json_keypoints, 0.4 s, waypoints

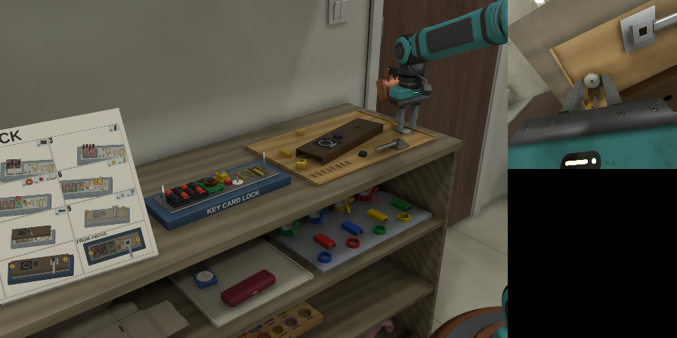R 526 -341 33, 0 0 -100, 45 89 0, 35. Base. Camera 32 1051 592, 54 -72 -43, -81 -59 -4
{"arm": {"points": [526.0, -341.0, 153.4, 513.2, -365.4, 33.3, 538.0, -315.9, 33.4]}, "base": [0.0, 0.0, 0.000]}

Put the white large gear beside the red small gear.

{"arm": {"points": [526.6, -340.8, 142.5, 514.5, -363.5, 22.5, 537.7, -317.2, 22.6]}, "base": [0.0, -0.2, 0.000]}
